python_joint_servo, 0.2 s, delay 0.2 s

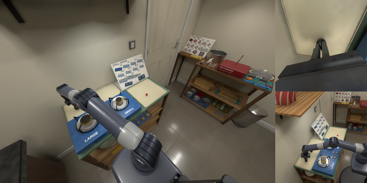R joints -17 76 26 1 70 85, 729 209 54, 13 5 -99, -92 -36 -14, 9. Torso joints 521. Base. Camera 5 102 729, 54 -46 -71, -64 -76 0
arm.servo_j([-0.299, 1.320, 0.457, 0.013, 1.224, 1.490])
arm.gripper.move(0.009)
torso.move(0.521)
base.move(0.000, 0.000, 0.000)

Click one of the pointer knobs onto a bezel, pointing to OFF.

arm.servo_j([-0.281, 0.967, 0.938, 0.039, 1.139, 1.183])
arm.gripper.move(0.000)
